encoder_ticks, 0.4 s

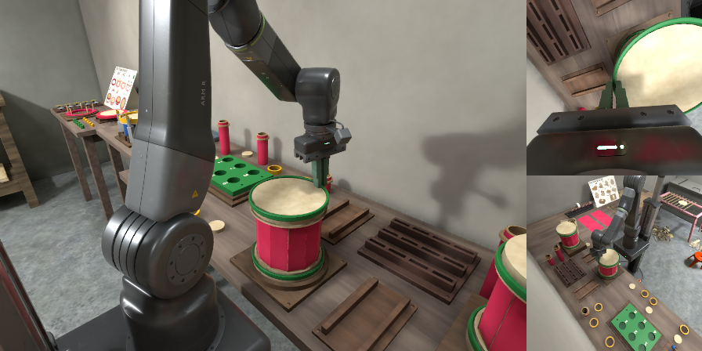R joints -14 23 102 -3 50 -59, 472 27 1062, 8 -2 -100, -96 27 -8, 5. Torso joints 536. Base. Camera -60 -371 1401, 59 67 -44, 74 -67 -2
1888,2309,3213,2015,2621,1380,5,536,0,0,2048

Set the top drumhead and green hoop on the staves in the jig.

1889,2309,3214,2015,2620,1379,20,536,0,0,2048
